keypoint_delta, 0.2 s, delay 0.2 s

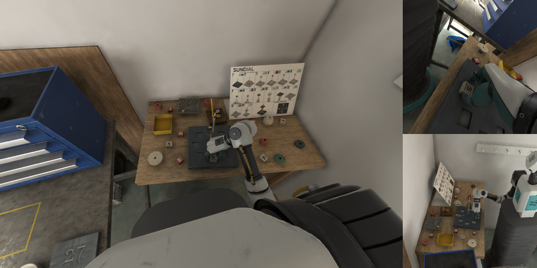R 58 624 292, -4 100 -4, -100 -4 -5, 15, tips 15 26 124, 15 67 125, 7 45 62, -11 43 56, -22 42 51. Base. Camera 679, 0 82 57, 100 0 0

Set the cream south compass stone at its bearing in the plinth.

R494505494494498509523501510t502519494i503481494m500500500r500499500l500500500
